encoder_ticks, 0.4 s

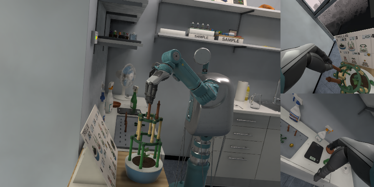R joints 86 66 -36 132 81 -107 55, 411 -290 347, 0 0 -100, 100 0 0, 96, tips 15 -12 123, 21 106 124, 4 106 125. L joints 100 76 -47 63 43 -96 31, 431 725 379, 2 3 -100, -48 -88 -4, 1, tips 15 -38 125, 21 -53 126, 4 -55 126. Torso joints 285. Base. Camera 420 1710 607, 6 -98 -20, -99 -8 12
3022,2801,1635,3547,2965,835,2676,96,15,-12,123,21,106,124,4,106,125,3186,2914,1508,2761,2534,957,2396,1,15,-38,125,21,-53,126,4,-55,126,285,0,0,2048

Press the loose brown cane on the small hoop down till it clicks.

3026,2793,1632,3544,2961,829,2679,96,15,-12,123,21,106,124,4,106,125,3150,2929,1506,2770,2557,983,2412,0,15,-42,123,21,-52,124,4,-54,125,285,0,0,2048
